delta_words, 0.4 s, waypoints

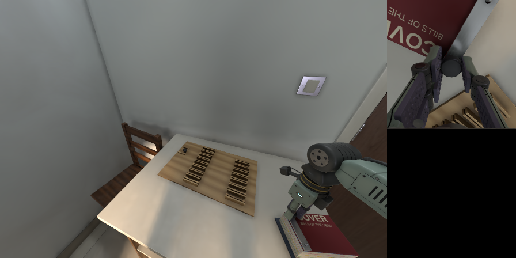R 334 460 235, 0 100 0, -91 0 -40, 24. Base. Camera 552, 0 50 86, 100 0 0

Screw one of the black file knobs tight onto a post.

R up 2 near 1 ccw 29 open 15 B500500500
